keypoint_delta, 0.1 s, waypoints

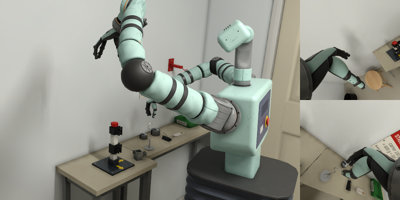R 43 627 1770, 0 100 0, -62 0 78, 24, tips 12 21 105, 18 58 105, 4 58 105. L -131 232 1239, 0 100 0, 89 0 -46, 81, tips 13 10 103, 18 -89 104, 3 -89 105. Base. Camera 826, 2 29 96, 100 -6 0

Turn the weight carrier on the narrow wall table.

R499516501499501506504500498t500500500i500500500m500500500 L499500499 B500500500
